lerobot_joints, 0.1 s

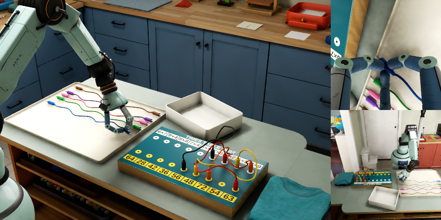R joints -3 38 100 -41 49 -45, 464 -93 830, -9 -49 -87, 15 86 -50, 10, tips 0 -12 130, 13 5 131, -13 5 131. Torso joints 248. Base. Camera -552 -984 1669, 71 50 -49, 57 -82 -2
{"j1.pos": -3.3, "j2.pos": 38.1, "j3.pos": 99.9, "j4.pos": -40.6, "j5.pos": 48.6, "j6.pos": -45.2, "grip.pos": 7, "thumb_x.pos": 0.0, "thumb_y.pos": -11.9, "thumb_z.pos": 129.6, "index_x.pos": 12.7, "index_y.pos": 4.8, "index_z.pos": 130.8, "middle_x.pos": -13.0, "middle_y.pos": 5.4, "middle_z.pos": 130.6, "t1.pos": 248.2, "forward.pos": 0.0, "left.pos": 0.0, "turn_left.pos": 0.0}

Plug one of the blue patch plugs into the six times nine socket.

{"j1.pos": -3.1, "j2.pos": 37.5, "j3.pos": 100.4, "j4.pos": -40.6, "j5.pos": 48.1, "j6.pos": -45.2, "grip.pos": 0, "thumb_x.pos": 0.0, "thumb_y.pos": -11.7, "thumb_z.pos": 129.5, "index_x.pos": 3.2, "index_y.pos": 4.3, "index_z.pos": 124.9, "middle_x.pos": -4.0, "middle_y.pos": 3.4, "middle_z.pos": 125.1, "t1.pos": 248.2, "forward.pos": -0.1, "left.pos": -0.1, "turn_left.pos": 0.0}
